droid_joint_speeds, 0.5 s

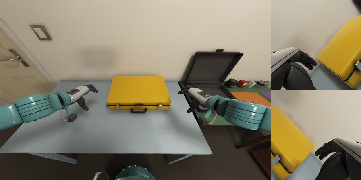R joints 91 81 -102 144 20 -54 76, 439 -256 198, 31 6 -95, 93 18 31, 88, tips 15 -4 125, 21 99 126, 4 99 125. L joints 47 76 -54 141 27 -56 61, 447 239 197, 30 -8 -95, -92 25 -31, 88, tips 15 5 124, 21 -99 126, 4 -98 125. Torso joints 302. Base. Head 1 46. Camera 151 1 579, 70 1 -72, 1 -100 0

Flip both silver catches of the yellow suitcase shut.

done
